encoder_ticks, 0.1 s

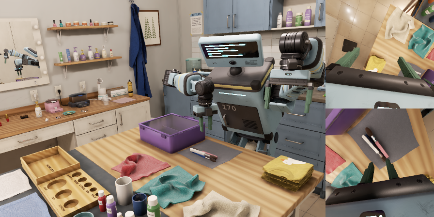R joints 138 7 -97 86 -72 87 17, 485 29 160, 0 0 -100, -86 50 0, 34. L joints 153 38 -99 43 96 -103 9, 633 449 365, 25 3 -97, 10 -100 0, 110. Torso joints 366. Base. Camera 1489 721 619, -69 -67 -27, -68 73 -7
3619,2131,942,3028,1234,3033,2246,34,3787,2485,924,2536,3143,880,2153,110,366,0,0,2048

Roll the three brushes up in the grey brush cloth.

3619,2132,942,3029,1234,3033,2246,34,3787,2485,924,2538,3143,880,2154,110,366,0,27,2021
